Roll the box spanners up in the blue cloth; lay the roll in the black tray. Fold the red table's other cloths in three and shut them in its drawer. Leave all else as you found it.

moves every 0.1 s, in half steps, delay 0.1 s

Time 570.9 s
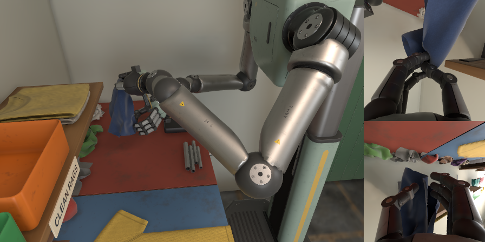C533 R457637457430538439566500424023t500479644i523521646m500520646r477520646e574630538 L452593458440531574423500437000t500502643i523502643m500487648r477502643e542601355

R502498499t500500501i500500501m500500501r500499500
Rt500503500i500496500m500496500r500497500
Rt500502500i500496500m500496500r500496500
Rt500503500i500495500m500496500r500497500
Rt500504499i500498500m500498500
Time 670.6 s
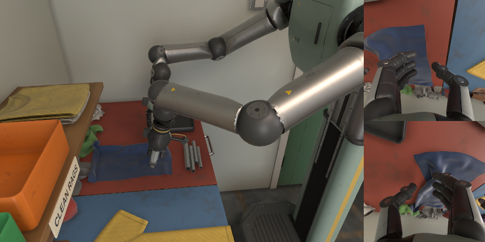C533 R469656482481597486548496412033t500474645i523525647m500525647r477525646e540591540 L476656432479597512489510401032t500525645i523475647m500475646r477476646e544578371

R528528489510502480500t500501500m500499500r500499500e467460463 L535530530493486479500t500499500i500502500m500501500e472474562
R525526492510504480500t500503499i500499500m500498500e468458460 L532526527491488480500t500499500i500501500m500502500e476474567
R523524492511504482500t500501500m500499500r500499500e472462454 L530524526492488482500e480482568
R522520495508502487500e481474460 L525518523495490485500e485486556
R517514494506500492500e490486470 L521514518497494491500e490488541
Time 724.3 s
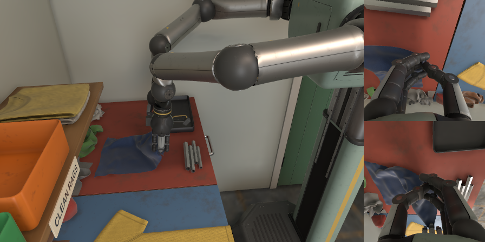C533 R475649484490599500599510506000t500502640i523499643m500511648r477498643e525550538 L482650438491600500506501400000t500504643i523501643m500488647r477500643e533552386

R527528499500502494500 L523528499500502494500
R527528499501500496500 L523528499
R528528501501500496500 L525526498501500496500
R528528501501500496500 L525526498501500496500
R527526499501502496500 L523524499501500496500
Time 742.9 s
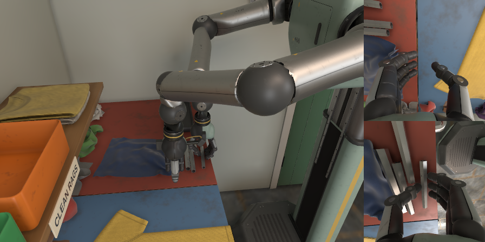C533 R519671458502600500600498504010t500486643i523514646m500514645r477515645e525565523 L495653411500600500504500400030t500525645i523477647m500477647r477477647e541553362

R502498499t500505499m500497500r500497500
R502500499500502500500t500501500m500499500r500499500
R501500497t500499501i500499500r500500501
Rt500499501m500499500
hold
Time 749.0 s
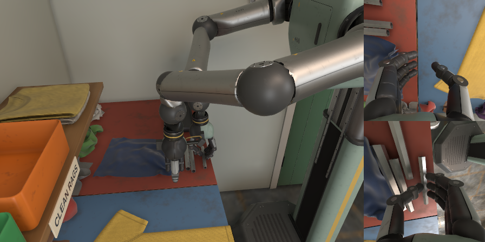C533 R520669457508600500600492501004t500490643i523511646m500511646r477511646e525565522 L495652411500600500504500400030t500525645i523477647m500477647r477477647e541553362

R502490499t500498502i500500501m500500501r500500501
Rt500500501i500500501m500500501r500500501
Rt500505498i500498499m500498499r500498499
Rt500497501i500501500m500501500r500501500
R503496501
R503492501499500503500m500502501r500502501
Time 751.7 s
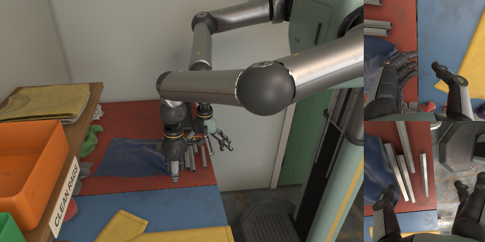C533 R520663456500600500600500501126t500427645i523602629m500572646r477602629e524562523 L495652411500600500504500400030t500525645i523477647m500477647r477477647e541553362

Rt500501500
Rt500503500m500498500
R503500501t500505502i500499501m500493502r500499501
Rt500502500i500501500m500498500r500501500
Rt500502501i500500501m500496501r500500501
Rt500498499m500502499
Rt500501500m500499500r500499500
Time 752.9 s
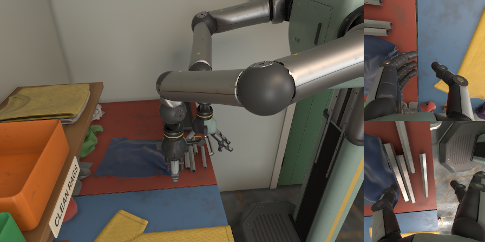C533 R520663456500600500600500501113t500433646i523599632m500563648r477600632e524562523 L495652411500600500504500400030t500525645i523477647m500477647r477477647e541553362

Rt500503500m500497500r500502498
R500500500t500498499m500505498r500503498
Rt500501499m500503499
R503500501t500505501i500503497m500494501r500501499
Rt500502500i500504496m500499500r500502498
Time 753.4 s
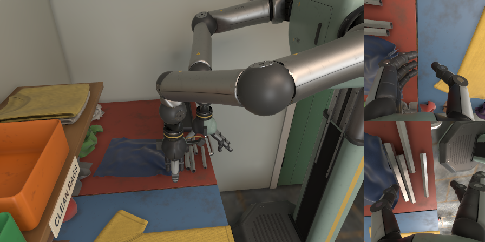C533 R520663456500600500600500501110t500435645i523599633m500563647r477602630e524562523 L495653411500600500504500400030t500525645i523477647m500477647r477477647e541553362

Rt500502500r500501499
Rt500503500i500504497m500497500r500499500
Rt500500499i500504496m500500499r500501500
Rt500501500m500498500
Rt500506501i500500499m500490501r500498502
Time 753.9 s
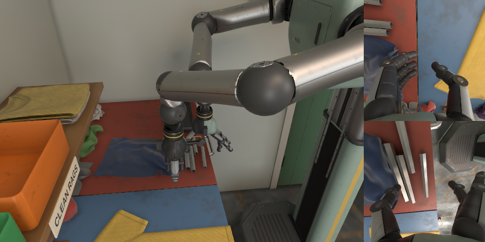C533 R520663456500600500600500501104t500438645i523601631m500560647r477602629e524562523 L495652411500600500504500400030t500525645i523477647m500477647r477477647e541553362

Rt500501500i500502499m500499500r500501500
hold
Rt500504500i500499501m500496500r500499501
R503500501t500500499i500501500m500501499r500501500
Rt500502500i500499500m500496500r500499501
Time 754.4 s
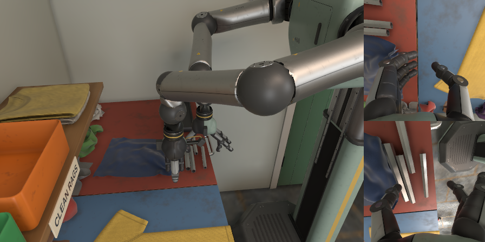C533 R520663456500600500600500501097t500441646i523602630m500555647r477602630e524562523 L495652411500600500504500400030t500525645i523477647m500477647r477477647e541553362

Rt500499499i500501499m500503499r500501499
Rm500501499
Rt500501500m500500499r500501499
Rt500505501i500498502m500492501r500500499
Rt500503500i500501500m500498500r500502498
Rt500501500m500498500r500502498
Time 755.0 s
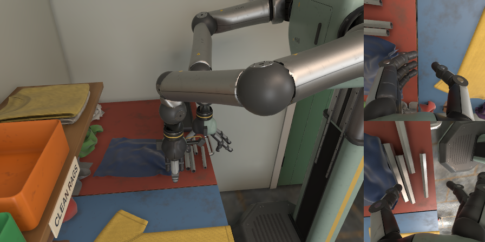C533 R520664456500600500600500501095t500442645i523602629m500554646r477600631e524562523 L495653411500600500504500400030t500525645i523477647m500477647r477477647e541553362

Rt500506500i500498501m500492500r500502498
Rt500500499i500499500m500500499r500503497
Rt500501500i500501500m500502500r500504496
Rm500502500r500504496
R503500501t500503500
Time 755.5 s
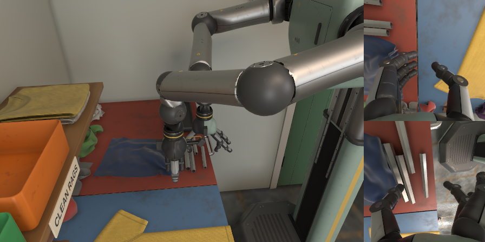C533 R520664456500600500600500501087t500445645i523601630m500550646r477599633e524562523 L495653411500600500504500400030t500525645i523477647m500477647r477477647e541553362

Ri500499501m500493500r500503497
Rt500501500i500500501m500499500r500504496
Rt500502500m500498500r500504496
Rt500507500i500497502m500492500r500503497
Rt500501500i500499500m500499500r500505496
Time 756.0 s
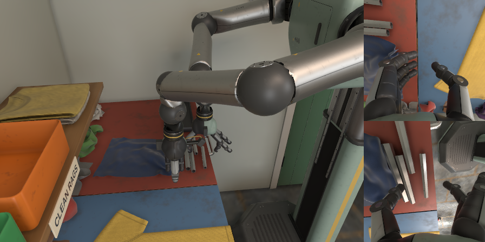C533 R520664456500600500600500501084t500447645i523603629m500548647r477598633e524562523 L495653411500600500504500400030t500525645i523477647m500477647r477477647e541553362

Rt500501500m500499500
Rm500501500
R500500500t500503500m500499500r500503497
Rt500502500m500496500
R503500501t500501500m500499500
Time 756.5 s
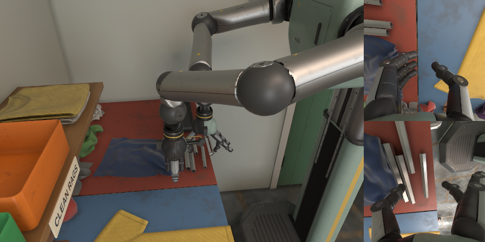C533 R520664456500600500600500501078t500450645i523598633m500545647r477601630e524562523 L495652411500600500504500400030t500525645i523477647m500477647r477477647e541553362

Rt500503500
Rt500505498m500499497
hold
Rt500503498m500499499
Rt500503501i500504497m500493498r500502498
Rt500502498i500505496m500498497r500503497
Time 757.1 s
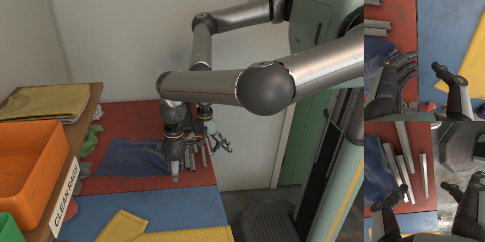C533 R520664456500600500600500501069t500456643i523598633m500542644r477599632e524562523 L495652411500600500504500400030t500525645i523477647m500477647r477477647e541553362

Rt500502499m500498500
R503500501t500506499i500500499m500494500r500502498
Rt500500498i500501499m500501498r500504496
Rt500501499m500499499r500504496
Rt500504499i500501499m500495499r500502498
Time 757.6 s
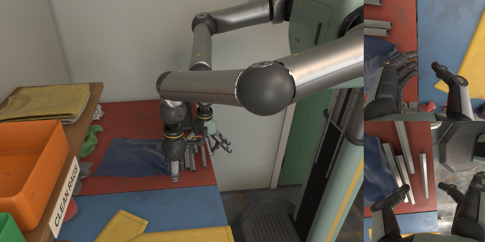C533 R520664456500600500600500501059t500460642i523599632m500536642r477598633e524562523 L495652411500600500504500400030t500525645i523477647m500477647r477477647e541553362

Rt500500497i500503497m500501498r500504496
Rt500502495m500502499
Rt500502499i500502498m500498499r500504496
Rt500499498i500503497m500502497r500505495
Rt500500499m500500499
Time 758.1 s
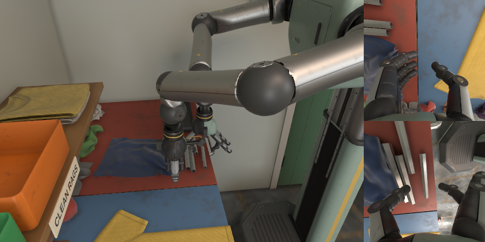C533 R520664456500600500600500501056t500462639i523598633m500536639r477597634e524562523 L495653411500600500504500400030t500525645i523477647m500477647r477477647e541553362

Rt500503500i500502498m500495499r500503497
Rt500499498i500504496m500501498r500505496
Rt500500501i500504496m500498499
Rt500497500m500504500
Rt500501495m500500496
Rt500502498i500504496m500498499
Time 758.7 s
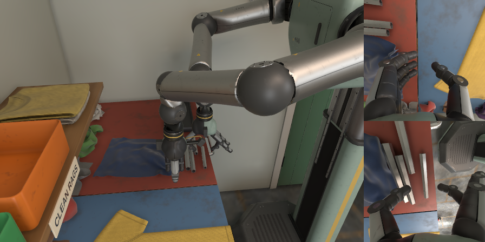C533 R520664456500600500600500501055t500462638i523598633m500535638r477601631e524562523 L495652411500600500504500400030t500525645i523477647m500477647r477477647e541553362

Rt500499499i500505496m500501499
Rt500501498m500501500
Rt500503499i500503497m500495498r500500499
Rt500500498i500503497m500499497r500501499
Rt500501500i500502498m500497499r500501499
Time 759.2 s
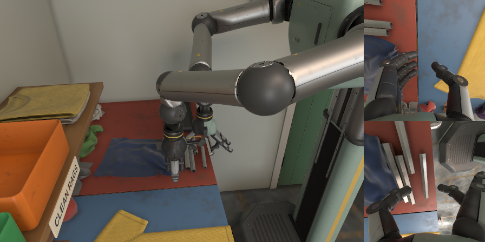C533 R520664456500600500600500501050t500465634i523600632m500533636r477601631e524562523 L495652411500600500504500400030t500525645i523477647m500477647r477477647e541553362

R501500502t500498500m500503500
Rt500502495m500499496
R503500501t500502500m500498499
Rt500499500m500501499
Rt500501499m500501500
Rt500503499i500502498m500495498r500501499
Rt500501497i500503497m500499497r500502498
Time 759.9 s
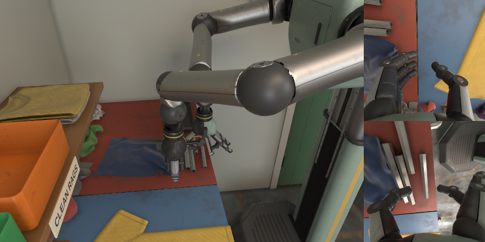C533 R520665456500600500600500501048t500466631i523600632m500532632r477600631e524563523 L495652411500600500504500400030t500525645i523477647m500477647r477477647e541553362

Rt500501500i500503498m500497499
Rt500499499m500499499r500503497
Rt500502499i500503497
Rt500501500i500501499m500496499r500503498
Rt500504499i500496503m500491497r500500499
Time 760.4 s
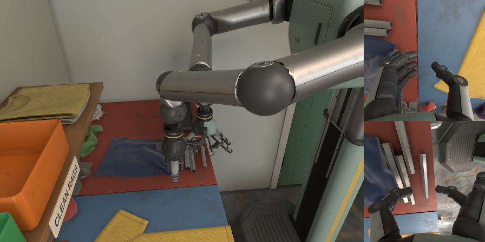C533 R520665456500600500600500501044t500467629i523602630m500529631r477599632e524563523 L495652411500600500504500400030t500525645i523477647m500477647r477477647e541553362

Rt500502500i500499500m500501500
Rt500502500i500501499m500500501r500502498
Rt500503500
Rt500501500r500503498
R503500501t500504500m500497500
Rt500502499m500497499r500499501
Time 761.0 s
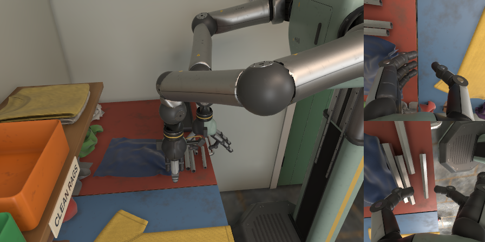C533 R520665456500600500600500501038t500471629i523602629m500526631r477602629e524563523 L495653411500600500504500400030t500525645i523477647m500477647r477477647e541553362

Rt500501500m500499500r500499500
Rr500500499
Rt500502499i500498502m500495499r500499501
Rt500501500i500501500m500499500r500501499
Rt500502500r500501500
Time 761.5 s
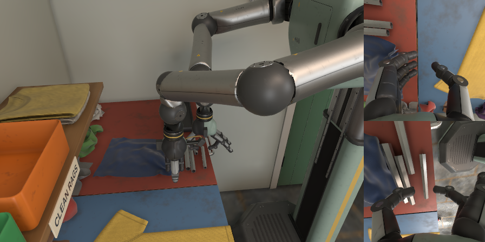C533 R520665456500600500600500501034t500473629i523602629m500524630r477602629e524563523 L495653411500600500504500400030t500525645i523477647m500477647r477477647e541553362

Rt500503499i500499501m500497499r500500501
Rt500502500i500499500m500499500r500501500
Rt500501500i500501499
Rt500504499i500500499m500495498r500498502
Rt500501500i500503497m500500501r500500499
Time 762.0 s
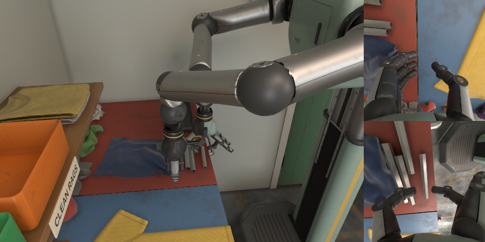C533 R520665456500600500600500501028t500475629i523600632m500521630r477603629e524563523 L495653411500600500504500400030t500525645i523477647m500477647r477477647e541553362

R500500500m500499500r500501499
Rt500503499i500502498m500496499r500499500
R503500501t500501501i500504496m500501501r500502498
Ri500503498r500504496
Rt500500501i500505496r500503498
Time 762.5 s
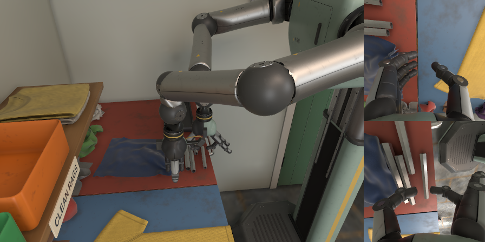C533 R520665456500600500600500501022t500478628i523598633m500518629r477598633e524563522 L495653411500600500504500400030t500525645i523477647m500477647r477477647e541553362

hold
Rr500504496
Rr500503498
hold
hold
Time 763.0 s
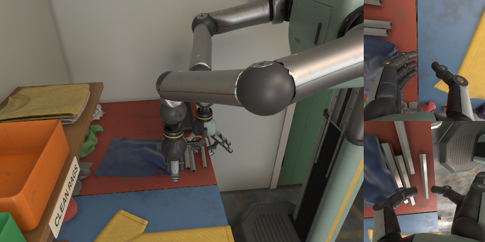C533 R520665456500600500600500501025t500478629i523601630m500520631r477603629e524563522 L495653411500600500504500400030t500525645i523477647m500477647r477477647e541553362

Rt500499501m500501501
Rt500487507m500514508
Rt500459511i500503497m500542513
Rt500435503i500504496m500562507r500502498
Rt500436492i500501498m500558496r500504496
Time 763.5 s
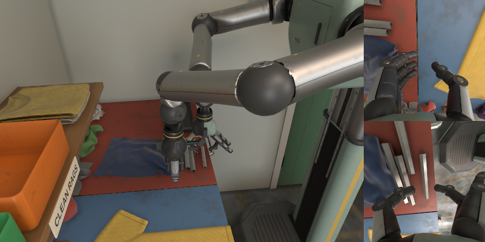C533 R520665456500600500600500501050t500466636i523602630m500535640r477602630e524563522 L495652411500600500504500400030t500525645i523477647m500477647r477477647e541553362

Rt500452485m500543486
Rm500524487
Rt500488492i500500499m500513491
Rt500494495i500500499
R503498501500502500500t500497498i500504496m500501499
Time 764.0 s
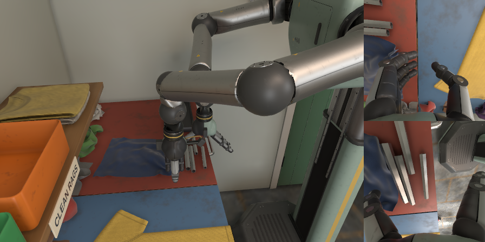C533 R520665456500600500600500501126t500401628i523598633m500600631r477603629e524563522 L495653411500600500504500400030t500525645i523477647m500477647r477477647e541553362

R503496501500508500500 L502498499
R503496501500514500500t500502501i500503496m500498501r500496502 L503496495
R503496501500520500500t500503502i500504496m500499500r500498501 L502496493
R501496502500528500500t500501501i500505495m500501499r500500499 L502496493
R501496502500532500500t500502503i500501497m500498502r500499499 L502496493
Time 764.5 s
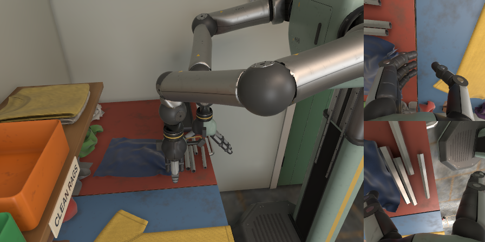C533 R520665456500600500600500491126t500400627i523596634m500600630r477599633e524563523 L495652410500600500504500400030t500525645i523477647m500477647r477477647e541552361

R503496501500532500500t500501501i500505495m500499501r500504496e499494496 L501494491
R503494501500532500500i500504495m500499500r500504496 L501494491
R502494499500532500500t500504503i500501498m500497501r500500498 L503494491
R503496501500532500500t500505504i500497501m500495502r500496501e497494492 L503496491
R503494501500534500500i500494503m500494503r500493503e496482493 L501496491
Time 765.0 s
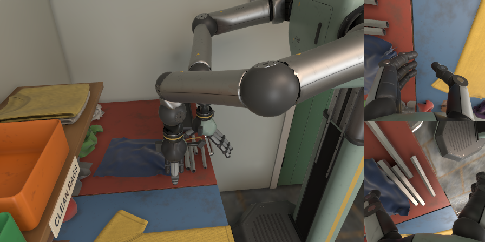C533 R520664456500600500591500459126t500402629i523599630m500597632r477599631e524563523 L495651407500600500504500400030t500525645i523477647m500477647r477477647e542552359

R503492501500534500500t500505504i500494503m500495503r500495503 L501496491
R503494501500532500500t500504504i500494504m500495504r500495504 L501494491
R501496502500532500500t500504503i500495504r500495504 L504494492
R501498502500532500500t500505504i500495504m500496503e500502500 L504494492
R503500501500532500500i500496503r500497502e497492492 L501496491
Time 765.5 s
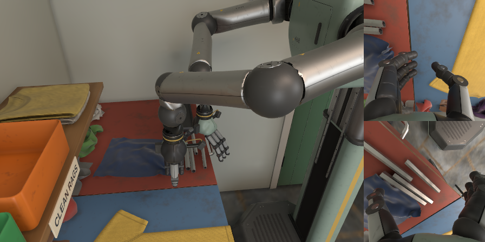C533 R520663456500600500576500435126t500407634i523591636m500590637r477591636e524562523 L495651405500600500504500400030t500525645i523477647m500477647r477477647e543551357

R502500499500532500500t500502502i500498501m500498501r500497502e497488491 L501496491
R503500501500532500500i500498501r500498501 L501496491
R503502501500532500500t500503502i500497502m500497502r500496502 L503496491
R503504501500532500500t500505503i500497502 L503496491
R501502502500532500500t500502501i500500501m500501500r500499500 L502498493
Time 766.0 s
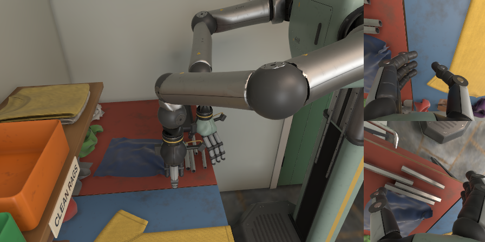C533 R520663456500600500553500415126t500411637i523587639m500587639r477587639e524562522 L494650402499600500504500400030t500525645i523477647m500477647r477477647e544551355

R501502502500534500500t500502502i500498502m500498502r500498502 L501498491
R503504501500534500500t500503502i500498501m500499501r500500501e501506497 L503498491
R503504501500532500500t500501501r500501500e498492494 L503498491
R503502501500532500500t500503502i500497502m500496502r500498501e497486497 L501498491
R503502501500530500500t500503502i500498501m500497501 L502498493
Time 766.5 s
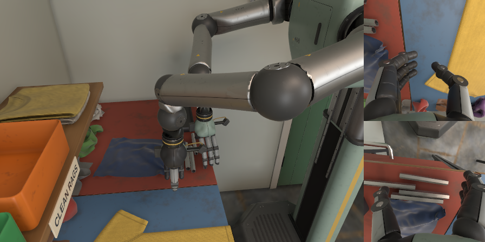C533 R520665456500600500521500402126t500415639i523583641m500585641r477585640e524562522 L494650399499600500504500400030t500525645i523477647m500477647r477477647e545551353

R503502501500528500500t500507503i500497502m500496502r500496502 L502498493
R503502501500522500500t500502501i500498501m500499501r500498501 L503498495
R501500502498514501500r500498502 L503498497
Rt500498499
Rr500499501 L502498499
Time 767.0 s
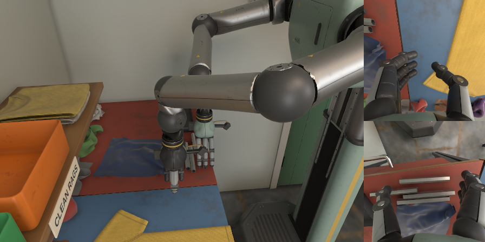C533 R520665456500600500501500400126t500419642i523581643m500582642r477582642e524564523 L494650397499600500504500400030t500525645i523477647m500477647r477477647e546550353

hold
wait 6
L503498503
hold
hold
R503504501m500499500r500499500
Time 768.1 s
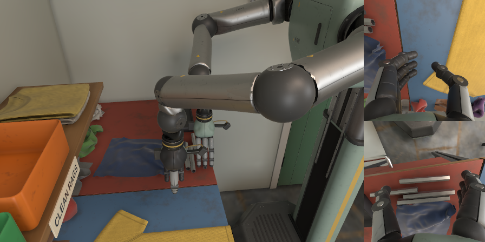C533 R520665456500600500501500400126t500417641i523581643m500582642r477581643e524564523 L495650397499600500504500400030t500525645i523477647m500477647r477477647e546551353

R504508501t500502501i500499500m500498501r500497501
R505512503t500506503i500497502m500496502r500495502
R504514501t500502502m500497502r500498502
R504514501t500501501i500500501m500499500r500501500
R504512501t500505502i500497501m500497501r500498501
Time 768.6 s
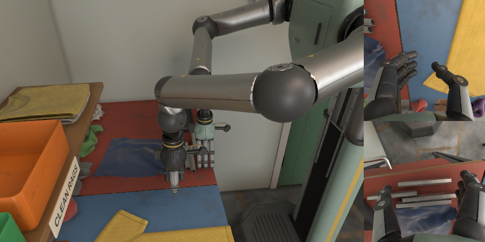C533 R520668456500600500501500400126t500420643i523579644m500578644r477578644e525565522 L495650397500600500504500400030t500525645i523477647m500477647r477477647e546551353

R503512501t500502501i500499501m500501500r500498501
R503510501500498500500i500498501m500499501r500499501
hold
hold
hold
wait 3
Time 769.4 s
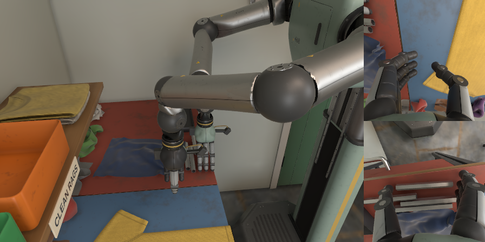C533 R521671455500600500502500400126t500422644i523577645m500577645r477577645e525567522 L495650397499600500504500400030t500525645i523477647m500477647r477477647e546551353

hold
R501500502498500501500i500499500r500499500
Rt500502501i500497501m500499501r500497501
R501502502498500501500i500498500m500499500r500497501
Rt500505502i500497501m500498501r500496502
R501500502498500501500t500503501i500499501m500497501r500497501
R501500502t500504500i500496501m500496501r500496500
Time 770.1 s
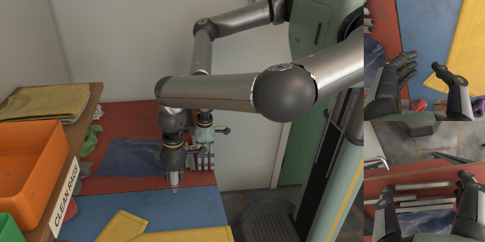C533 R520672456500600499502499400126t500423644i523574646m500576645r477574646e525568523 L495650397500600500504500400030t500525645i523477647m500477647r477477647e546551353

Rt500503500i500496501
Rm500496500
Rt500503501m500498500r500500501
Rt500507502i500497501m500496501r500497501
Rt500511504i500495502m500495502r500495502
Rt500512503i500494501m500494502r500494501
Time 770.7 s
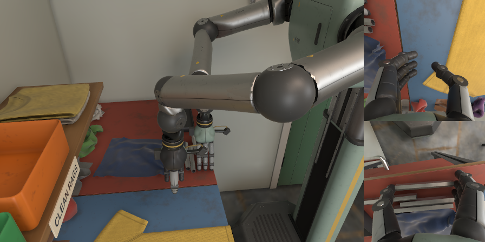C533 R520672456500600498502498400124t500428645i523569647m500570647r477569647e525568523 L495650397499600500504500400030t500525645i523477647m500477647r477477647e546551353

Rt500512503i500495501m500494502r500495501
hold
Rm500492502 L501498502
Ri500499500m500491502r500498500
hold
Ri500498500m500490502
Rt500510502r500499500
Rm500489503
Ri500499500r500499500 L503498501
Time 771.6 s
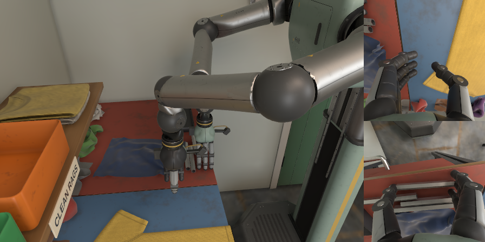C533 R520672456500600499502499400121t500432646i523562649m500570646r477561648e525568523 L494650397499600500504500400030t500525645i523477647m500477647r477477647e546551353

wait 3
Rt500511502i500499500m500488503r500499500
hold
hold
R502494499
R502490499t500511502m500487503
R501486502
R501482502
R501480502t500509501m500485503
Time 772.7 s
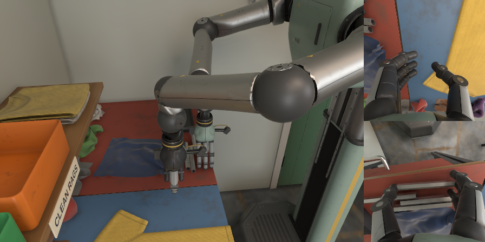C533 R520670455500600498502498400120t500433646i523560649m500571646r477560649e525567523 L494650397500600500504500400030t500525645i523477647m500477647r477477647e546551353

R501480502
R501482502t500508502m500487503
R501482502t500507502m500488503
R501484502t500506501i500501499r500501499
R501488502498500501500t500506501m500489502
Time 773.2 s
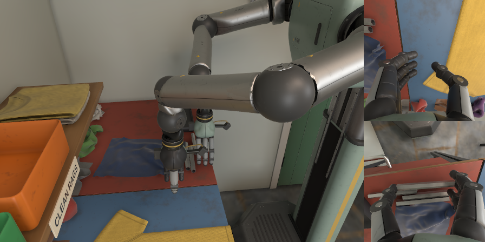C533 R520665456500600498502498400120t500433645i523560649m500571646r477560649e525564524 L494650397500600500504500400030t500525645i523477647m500477647r477477647e546550353

R503492501i500502499r500502499
Rt500505501m500490502
Rt500504501i500502500m500491503r500502500
Rt500503501i500503500m500493503r500503500
Rt500502501m500493502
Rt500503501
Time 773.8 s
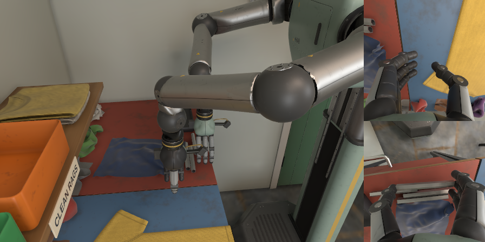C533 R520664456500600497502497400121t500431645i523564648m500570646r477564648e525564525 L494650397500600500504500400030t500525645i523477647m500477647r477477647e546551353

R501498502t500507502i500498500m500490502r500498500
R492498503t500512503i500496501m500489503r500496501e498492494
R482498504t500513503i500496501r500495501
R474498504m500488503
R468498506500502500500i500498500m500486503
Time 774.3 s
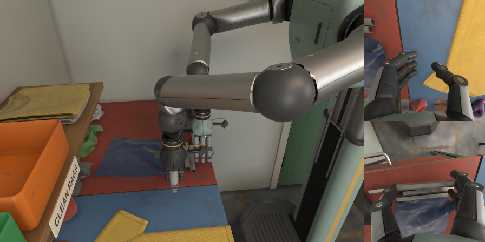C533 R516664456500600497502497400120t500433645i523561648m500571646r477560648e524562525 L494650397499600500504500400030t500525645i523477647m500477647r477477647e546550353

R465496507
R461498509500502500500t500510502
R458498507t500508502i500501500m500488503r500501500
R460496507500502500500t500506501
R458496507t500505501i500503500m500489503r500502500
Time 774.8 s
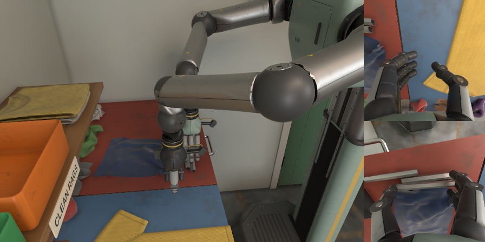C533 R506664457500600497500497400120t500433645i523560648m500571645r477560648e524562524 L494650397500600500504500400030t500525645i523477647m500477647r477477647e546550353

R458498507t500504500i500502499m500490502r500502499
R458498507500502500500t500504501i500502499r500502499
R458496507t500505501m500489503
R460496507501502502500m500491503
R460496507501502502500t500504501i500501500m500493502r500502500
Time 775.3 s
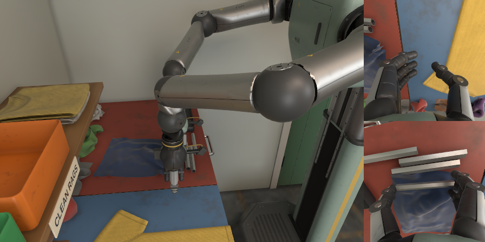C533 R494664459500600498499498400121t500431645i523562647m500570646r477562648e524561521 L494650397499600500504500400030t500525645i523477647m500477647r477477647e546550353

R458498507t500503501i500502500
R458498507500502500500
R460498507t500506502i500499500m500491502r500499500
R460498507501502502500t500509502i500497500m500490502r500497500
R460500507501502502500t500511503i500496501m500489503
